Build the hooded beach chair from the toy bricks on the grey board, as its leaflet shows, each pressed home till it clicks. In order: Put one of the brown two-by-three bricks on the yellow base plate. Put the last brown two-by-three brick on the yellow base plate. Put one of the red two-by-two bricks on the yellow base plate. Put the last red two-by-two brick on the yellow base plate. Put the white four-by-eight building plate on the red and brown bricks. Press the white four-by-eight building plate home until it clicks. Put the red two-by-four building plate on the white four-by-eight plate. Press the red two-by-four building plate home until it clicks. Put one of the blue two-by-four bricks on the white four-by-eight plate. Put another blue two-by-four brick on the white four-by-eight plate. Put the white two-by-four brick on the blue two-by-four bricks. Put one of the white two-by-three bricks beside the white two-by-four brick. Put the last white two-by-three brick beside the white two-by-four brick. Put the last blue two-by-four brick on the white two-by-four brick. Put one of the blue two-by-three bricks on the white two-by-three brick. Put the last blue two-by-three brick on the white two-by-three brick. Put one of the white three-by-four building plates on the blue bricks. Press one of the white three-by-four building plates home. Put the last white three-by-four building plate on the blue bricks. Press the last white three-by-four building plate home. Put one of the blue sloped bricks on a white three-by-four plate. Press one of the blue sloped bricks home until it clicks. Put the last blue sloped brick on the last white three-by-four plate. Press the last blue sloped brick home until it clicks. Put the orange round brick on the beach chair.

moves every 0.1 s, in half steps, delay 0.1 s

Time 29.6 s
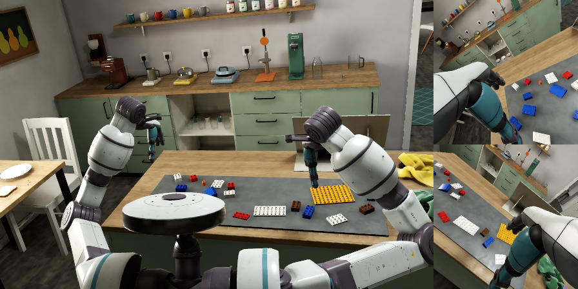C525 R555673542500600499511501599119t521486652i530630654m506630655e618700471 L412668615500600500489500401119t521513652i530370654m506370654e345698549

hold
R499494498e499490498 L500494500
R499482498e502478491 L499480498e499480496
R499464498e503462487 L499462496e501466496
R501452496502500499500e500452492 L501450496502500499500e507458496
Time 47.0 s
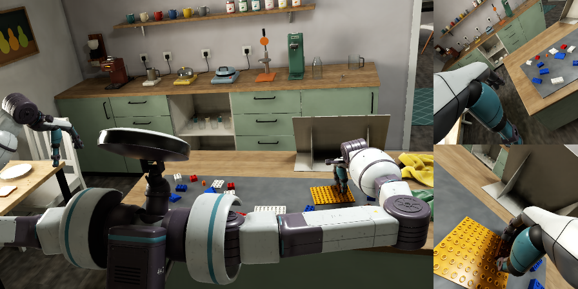C525 R599732609500600501507499600041t521527653i533588654m508589654e601675468 L339643576500600500472500404119t521514652i530370654m506370654e260659498

R502530499498500501500
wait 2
R500522500
R500512500
R500506500
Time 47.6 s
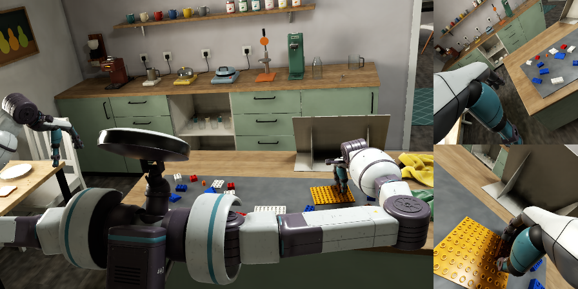C525 R599732609500600501507499600041t521527653i533588654m508589654e601675468 L339643576500600500472500404119t521514652i530370654m506370654e260659498

R500502500t502524495i499488498m500488497
R500500500t501508499i500496500m500496499
Rt500500499i500501500m500500499
Rt500500499m500501500
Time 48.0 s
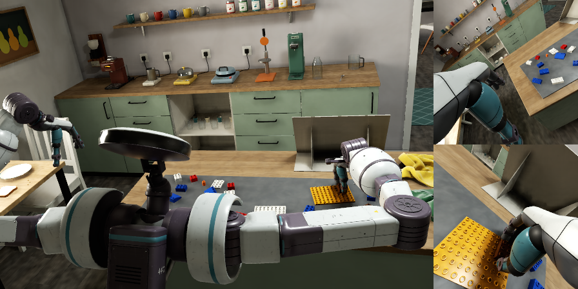C525 R599732609500600500507500600044t521525653i533589655m508590654e601675468 L339643576500600500472500404119t521514652i530370654m506370654e260659498

Rt500500499
Rt500500501i500501500m500501500
Rt500498501i500503500m500503500
Rt500496501i500505500m500505500
Rt500497500i500503500m500503500
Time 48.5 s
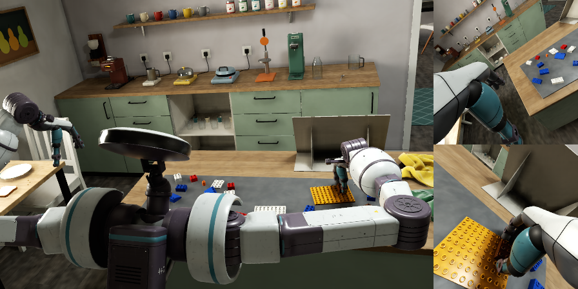C525 R599732609500600500507500600051t521523653i533593655m508594654e601675468 L339643576500600500472500404119t521514652i530370654m506370654e260659498

hold
hold
R500492500
R500484500t501500500m501500500
R502474499500502500500
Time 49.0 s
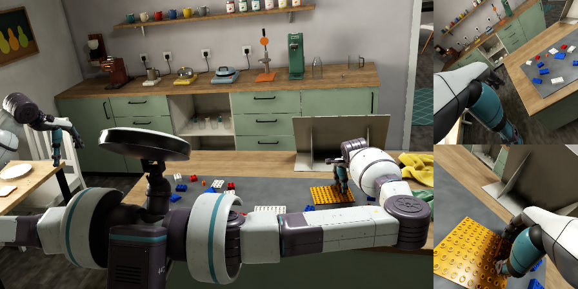C525 R599731609500600500507500600054t521521653i533595655m508595654e601675468 L340643576500600500472500404119t521514652i530370654m506370654e260659498

R502470495500506500500
R504466479500516500500
R508464462500528500500t500499500i500502500m500502500
R512468445501538502500t500498500i500503500m500503500
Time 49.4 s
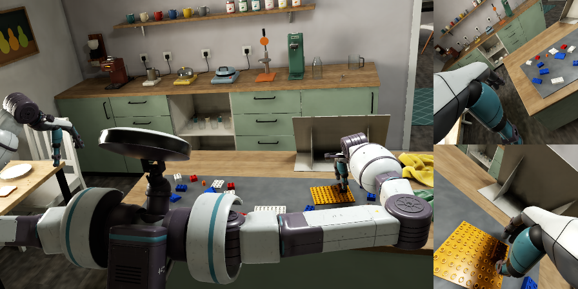C525 R600724606500600500515500599054t521521653i533595655m509595654e601673464 L340643577500600500472500404119t521514652i530370654m506370654e260659498

R515476436501546502500
R517484430498552501500
R516490429497554499500
R518492428497556499500
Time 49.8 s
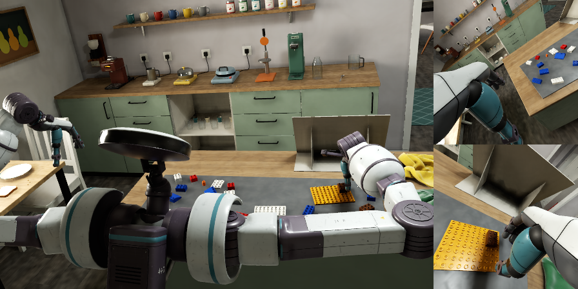C525 R603720594499600501545499589058t521519653i533597654m509598654e601671454 L339643576500600500472500404119t521514652i530370654m506370654e260659498

R518494428498556501500
R517498430498554501500
R516502433498548501500
R514508440497540499500
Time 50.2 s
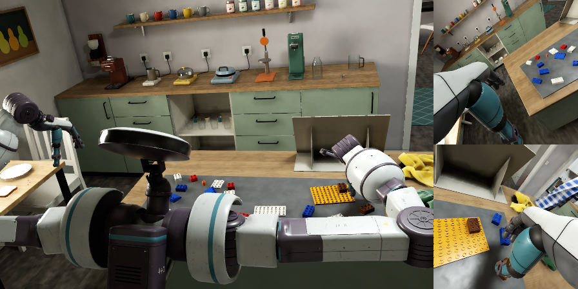C525 R607718578500600501578500563058t521519653i533597654m509598654e600669445 L339643576500600500472500404119t521514652i530370654m506370654e260659498

R513514447497532499500
R508520467498520501500
R505524485498510501500
R500518496
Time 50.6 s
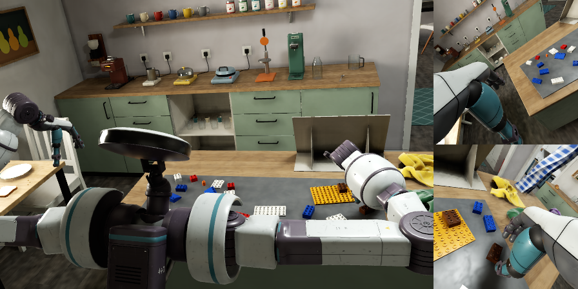C525 R609720567500600501591499542058t521519653i533597654m509598654e599668439 L339643576500600500472500404119t521514652i530370654m506370654e260659498

R500508500497502499500
R500500500
hold
hold
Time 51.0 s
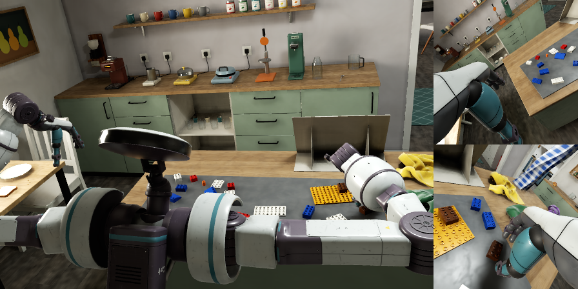C525 R610723566500600500591500540058t521519653i533597654m509598654e599669439 L339643577500600500472500404119t521514652i530370654m506370654e260659498

hold
R507516512
R511532521
R509536518
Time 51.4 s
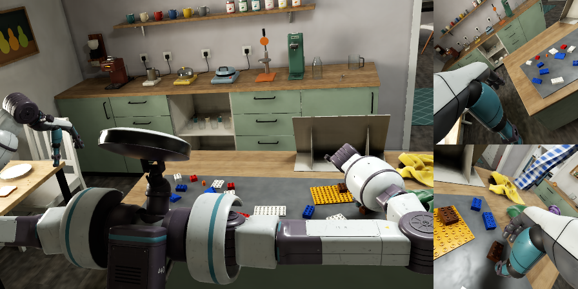C525 R611726569500600500591500540058t521519653i533597654m509598654e599669442 L339643576500600500472500404119t521514652i530370654m506370654e260659498

R504530509
R503524501
R501522497
R499518498
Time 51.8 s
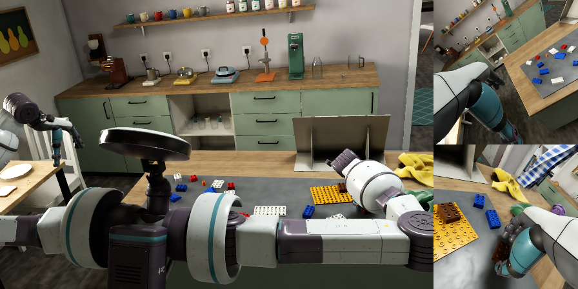C525 R611732570500600500591500541058t521519653i533597654m509598654e599670443 L339643576500600500472500404119t521514652i530370654m506370654e260659498

R500512500t500503500i500499500m500498500
R501506502t500506500i500495500m500495500
R500502500t500509500i500492500m500492500
Rt500510500i500490500m500490500
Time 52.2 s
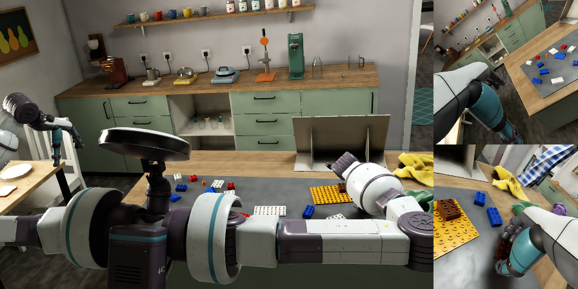C525 R611733570500600500591500541048t521524653i533593655m509593654e599671443 L340643577500600500472500404119t521514652i530370654m506370654e260659498

Rt500504500i500495500m500495500
Rt500501500i500500499m500499500
Rt501508498i500498499m499498498
Rt501514497i500495499m499495498
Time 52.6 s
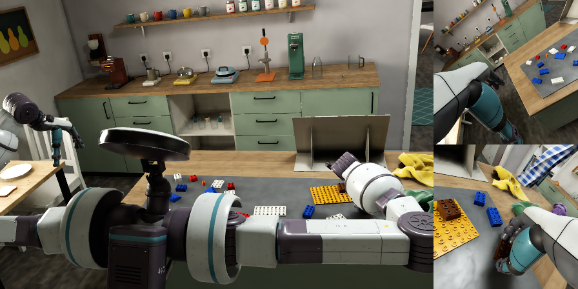C525 R611733570500600500591500541045t521526654i533591654m509590655e599671443 L339643576500600500472500404119t521514652i530370654m506370654e260659498

R500498500t501514497
R500488500i499492499m500493498
R498474501t501513498m500492498
R492458507500496500500
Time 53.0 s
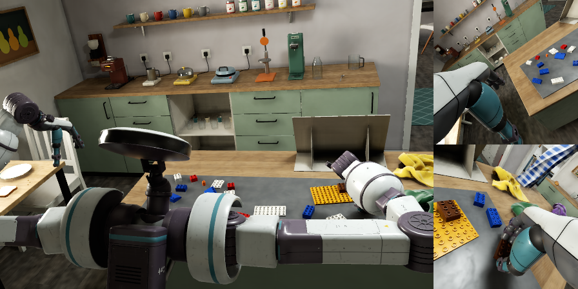C525 R611731570500600500591500541043t522527653i533590654m509590654e599670443 L340643576500600500472500404119t521514652i530370654m506370654e260659498

R485448517500488500500
R469450536498474501500
R453460554498462501500e506496530
R444472564500454500500e506496536
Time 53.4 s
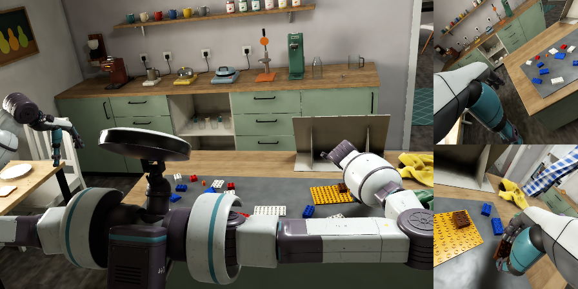C525 R606721575500600500585500553043t522527653i533590654m509590654e600670445 L339643576500600500472500404119t521514652i530370654m506370654e260659498

R441484567500448500500e505498535
R439496568501446502500
R441498567503446501500
R441502567503446501500 L500500500
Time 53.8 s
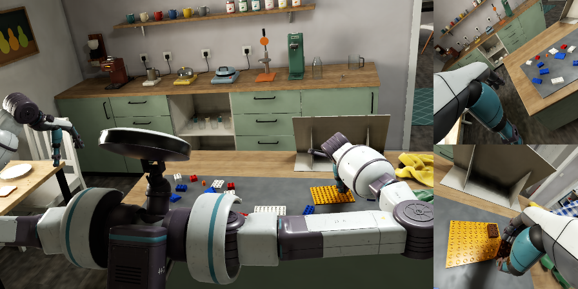C525 R592718591501600499554500584043t522526653i533590654m509590654e601670456 L339643577500600500472500404119t521514652i530370654m506370654e260659498

R443504567501448502500
R444512564501452502500
R447520561503456501500
R457530548503464501500
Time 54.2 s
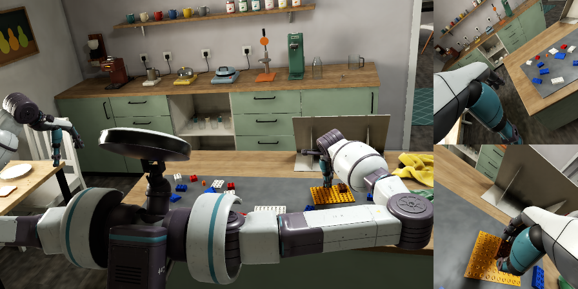C525 R579720605500600499520500598043t522526653i533590654m509590654e601672467 L339643577500600500472500404119t521514652i530370654m506370654e260659498

R469536534501474502500
R483536518501484502500
R494530507500492500500
R500516500
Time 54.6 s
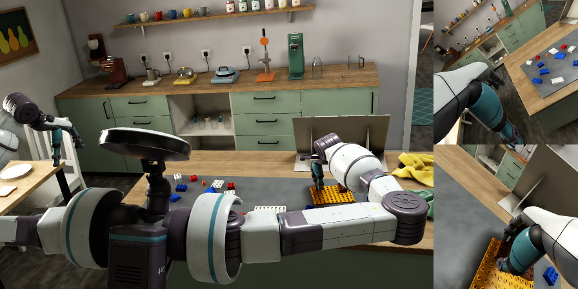C525 R575727610500600499506501600043t522526653i533590654m509590654e600675472 L339643577500600500472500404119t521514652i530370654m506370654e260659498

hold
R500500500503500501500
hold
R502500499500500500500
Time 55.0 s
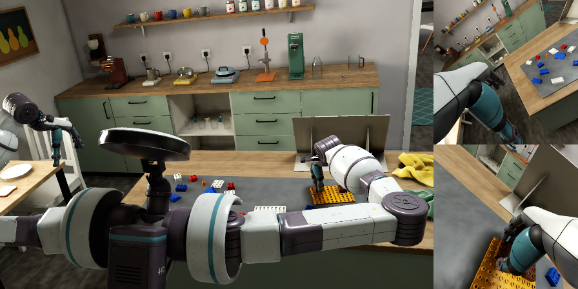C525 R575728610500600500506500600043t522526653i533590654m509590654e601675472 L339643576500600500472500404119t521514652i530370654m506370654e260659498

hold
hold
R500504500
R500506500499498503500
R500510500
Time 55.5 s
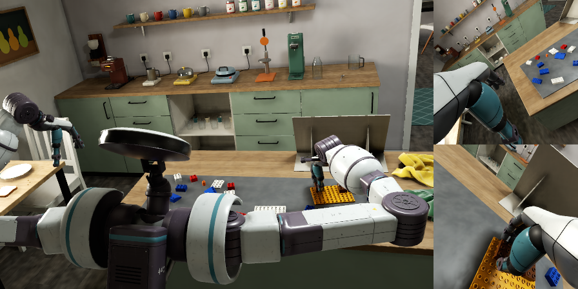C525 R575728610500600500506500600043t522526653i533590654m509590654e600675472 L339643576500600500472500404119t521514652i530370654m506370654e260659498

R500512500
R500512500
R500508500
R500508500
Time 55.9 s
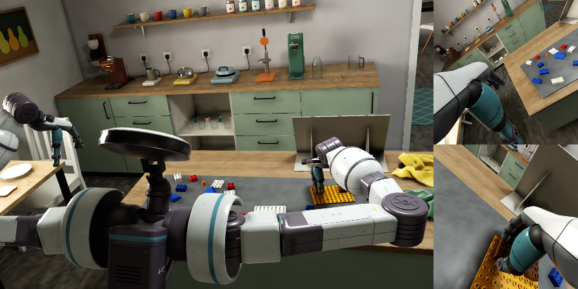C525 R575731610499600500505500600043t522526653i533590654m509590654e600676472 L339643577500600500472500404119t521514652i530370654m506370654e260659498

R500508500
Rt500514497m500494499
hold
R500506500
hold
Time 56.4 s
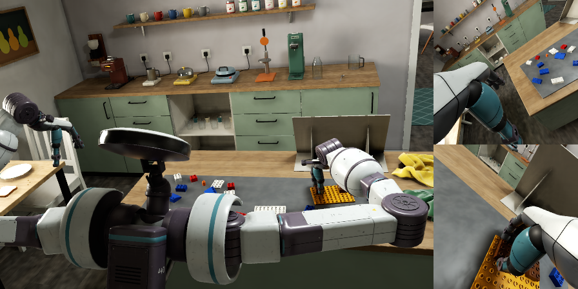C525 R575731610499600500505500600043t521527653i533590654m509590654e600676472 L339643576500600500472500404119t521514652i530370654m506370654e260659498

Rt501517497i499492499m500492498
R500512500t502528493i499487497m499487496
R500518500t502532491i499484496m499485495e500496500
R502524499t503533490i499484496m499485495
R502528499
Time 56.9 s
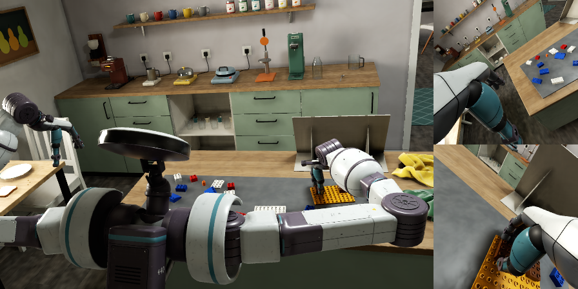C525 R575732610499600500505500600041t521527653i534589654m509589654e600675472 L339643576500600500472500404119t521514652i530370654m506370654e260658497

Rt503533491
Rm499484496
R500522500498500501500
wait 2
R502516499
R502510499t503532491m500485495
R500506500
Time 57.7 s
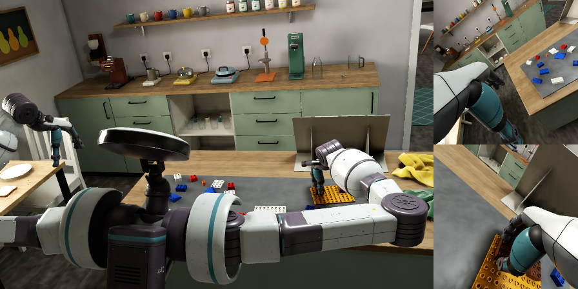C525 R575732610499600500505500600041t521527653i534589654m509589654e600675472 L339643576500600500472500404119t521514652i530370654m506370654e260659497

R500502500t502524495i499489498m500489497
Rt501508498i500496499m499496499
Rt499500500i500501500m499500500
Rt500499500m500501500
Ri500501500
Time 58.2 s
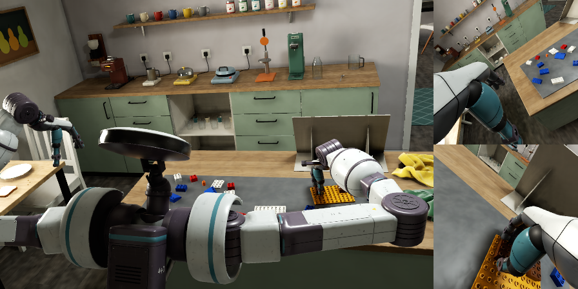C525 R575732610499600500505500600044t521526653i534590654m509590654e600675472 L339643576500600500472500404119t521514652i530370654m506370654e260659497

Rm500501500
Rt500498500i500503500m500503500
Rt500496500i500504500m499504500
Rt500496500
Ri500501500m500501500
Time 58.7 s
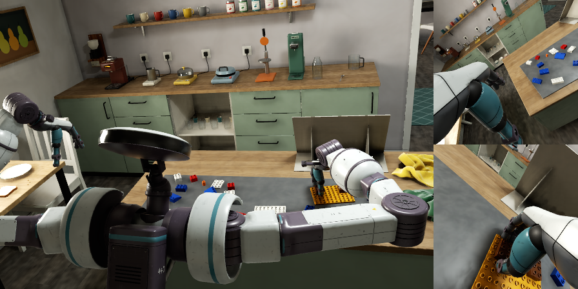C525 R575733610499600500505500600053t521522653i534595654m508595654e600675472 L339643576500600500472500404119t521514652i530370654m506370654e260659497

R500498500i500499500
R500492500i500499500
R500484500
R500474500i500501500
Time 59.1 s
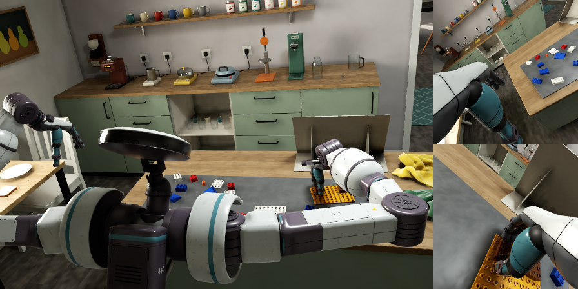C525 R575731610499600500505500600053t521521653i534594654m509595654e600675472 L339643577500600500472500404119t521514652i530370654m506370654e260659497

R496466502
R480458508500498500500
R459452517500496500500t501502500i500499500m500498500
R433460527500496500500t501505500i500496500m500495500
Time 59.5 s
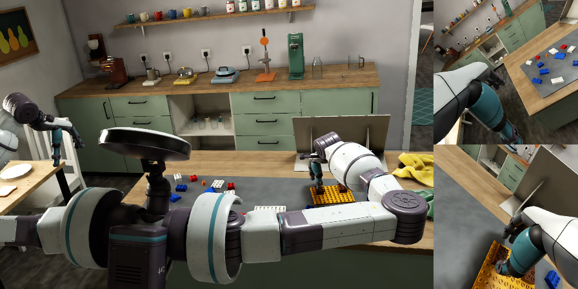C525 R571722612499600500504500600053t521521653i534595654m509594654e600674474 L339643576500600500472500404119t521514652i530370654m506370654e260659497

R408472540500494500500e493494561
R392484546500492500500t500504500i500496500e488496576
R386492549500492500500t500505499m500498499e483500585
R383496548500492500500t500499500i500500501m501500500
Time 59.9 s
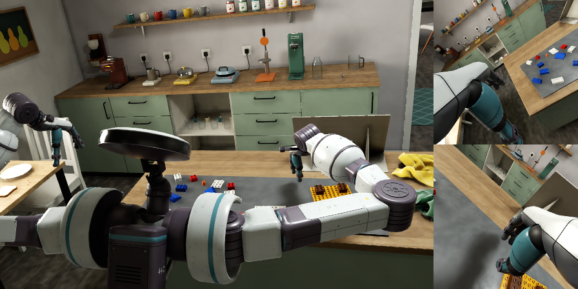C525 R548718621499600500499500600043t522527653i534590654m509589654e598673490 L339643577500600500472500404119t521514652i530370654m506370654e260659497

R381496548500492500500t500501500m500499500
R381496548500492500500t500506499i499497499m500496499
R383496548500490500500t500501500i500498499m500499500e463498595
R383496548500490500500t500498501m500501501e460496592
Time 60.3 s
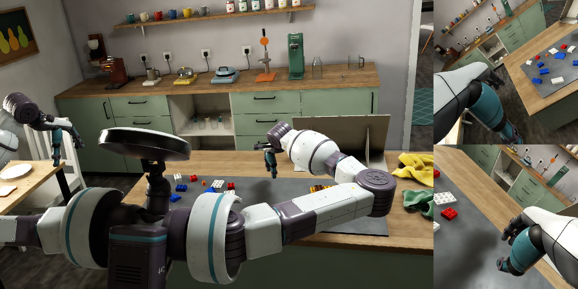C525 R523717631499600499492501600037t522530652i533588654m509587653e591674511 L339643577500600500472500404119t521514652i530370654m506370654e260659498

R382496548502490499500i500501501e452500595
R382498548502490499500e446500595
R383498548500490500500m500501500
R383496548500490500500
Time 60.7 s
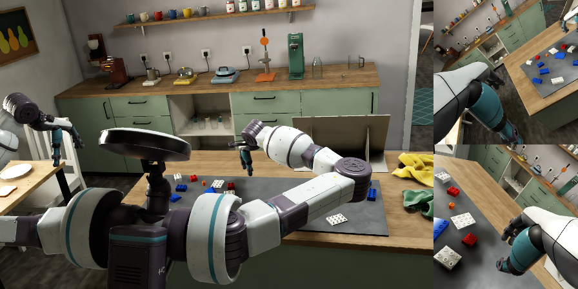C525 R497716642500600499485501599043t521526654i533589655m509589655e579674531 L339643577500600500472500404119t521514652i530370654m506370654e260659498

R384496549502490499500
R383496548503490501500
R383496548503492501500
R383496548502492499500
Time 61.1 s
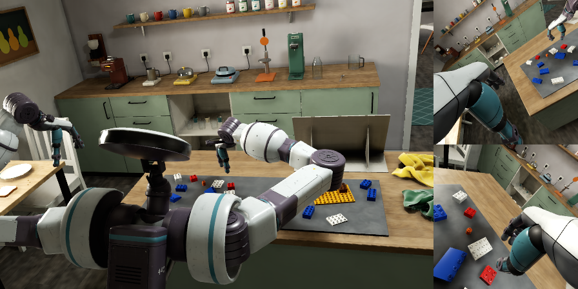C525 R471715652500600499478501598043t521526654i533589655m509590655e563674550 L339643577500600500472500404119t521514652i530370654m506370654e260659498

R383496548502492499500
R391502545502492499500
R402510540503494501500
R422522532503496501500
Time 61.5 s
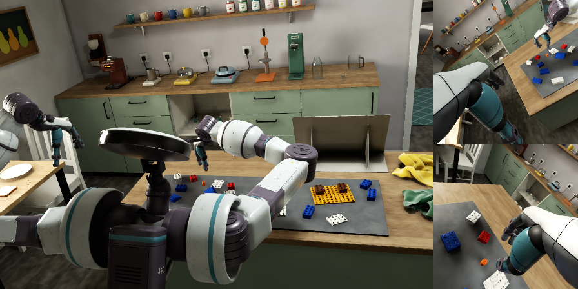C525 R447716662500600499472501596043t521526654i533589655m509590655e544674564 L339643577500600500472499404119t521514652i530370654m506370654e260659498

R444530523
R471534514503498501500
R490530506
R498518501
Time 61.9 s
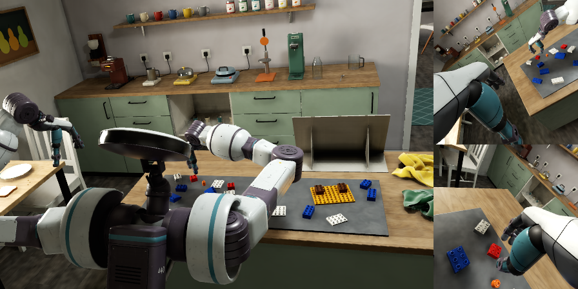C525 R439722665500600500471500596043t521526654i533589655m509590655e538677568 L339643577500600500472500404119t521514652i530370654m506370654e260659498

R499506498500500500500
hold
R500500500
R501502502
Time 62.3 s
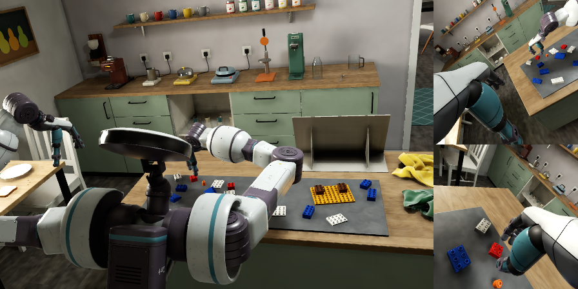C525 R439723665500600500471500596043t521526654i533589655m509590655e538677568 L339643576500600500472500404119t521514652i530370654m506370654e260659498

R494514507
R486526512500502500500
R487530512
R494526507
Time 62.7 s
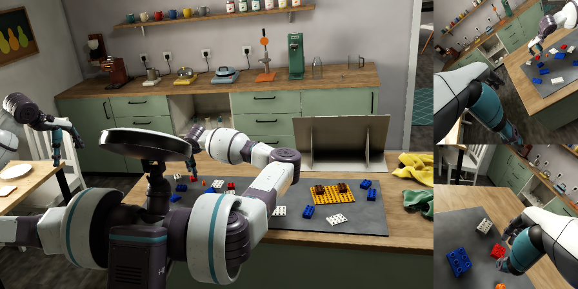C525 R437728667500600500472500596043t521526654i533589655m509590655e535679569 L339643577500600500472500404119t521514652i530370654m506370654e260659498

R499524503
R500524500
R499518498
R500512500t500503500i500497500m500498500
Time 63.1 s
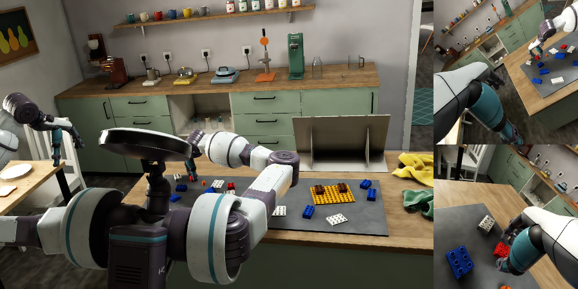C525 R437733667500600500472500596043t521526654i533589655m509590655e535682569 L340643576500600500472500404119t521514652i530370654m506370654e260659498

Rt500507500i500494500m500494500
R500502500t500509500i500491500m500491500
Ri500494500m500490500
Rt500505500i500494500m500494500
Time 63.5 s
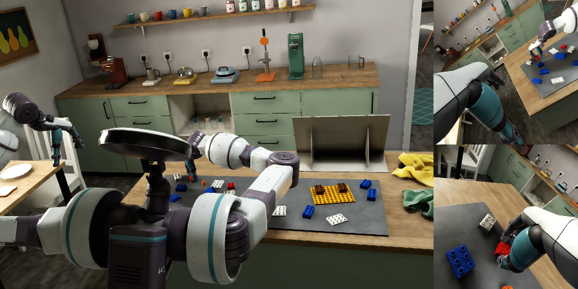C525 R437733667500600500472500596029t522533654i533582655m509582655e535682569 L339643576500600500472500404119t521514652i530370654m506370654e260659498

Rt500504499i500498499m500499499
Rt501510497i500496498m500497497
Rt501515496i499494498m500495497
R500498500i499493498m500494498
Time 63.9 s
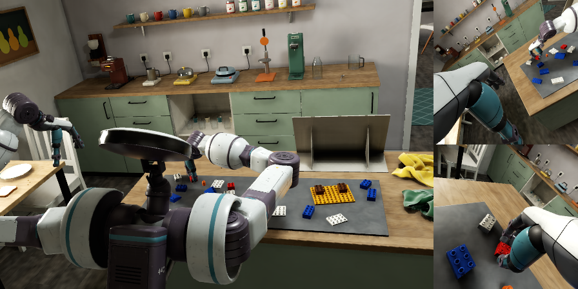C525 R437733667500600500472500596028t522534653i534581655m509582654e535682569 L339643577500600500472500404119t521514652i530370654m506370654e260659498

R500486500t501514496i499492498m499493498
R502470499
R511454495500504500500
R523444488500508500500
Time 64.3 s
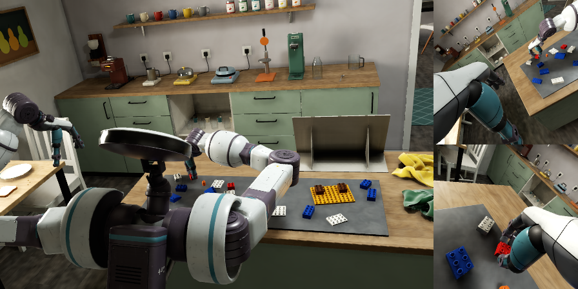C525 R438727667500600500473500596027t522534653i534581655m509582654e536679569 L339643577500600500472500404119t521514652i530370654m506370654e260659498

R547446478500514500500
R573454466500520500500
R592472456498526501500
R605484451498530501500
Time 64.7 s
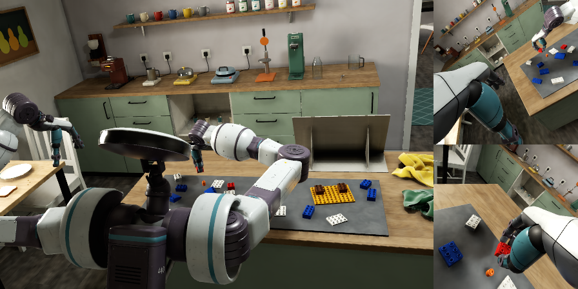C525 R452718660500600501487499599027t522534653i534581655m509582654e547674563 L339643577500600500472500404119t521514652i530370654m506370654e260659498

R611494450498534501500
R611498448498536501500
R609500449497538499500
R609500449497540499500
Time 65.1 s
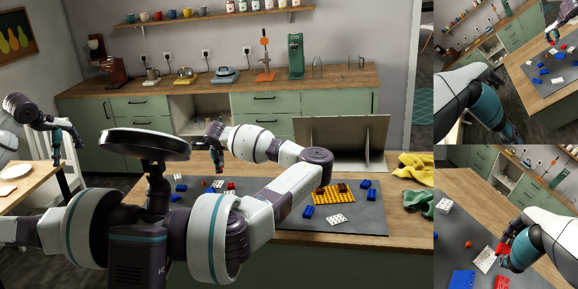C525 R476717649499600501514500599027t522534653i534581655m509582654e564674550 L339643576500600500472500404119t521514652i530370654m506370654e260659498

R609500449499540498500e555488443
R611500448497542499500
R611500448497542499500
R611502448497544499500
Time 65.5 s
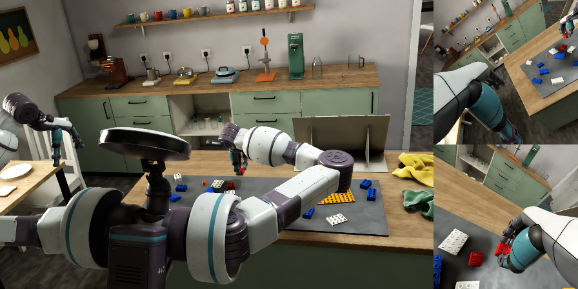C525 R500717638499600501544500590027t522534653i534581655m509582654e576672536 L339643576500600500472500404119t521514652i530370654m506370654e260659497

R611500450497544499500
R610500451497544499500
R611500448497544499500
R611500448497544499500
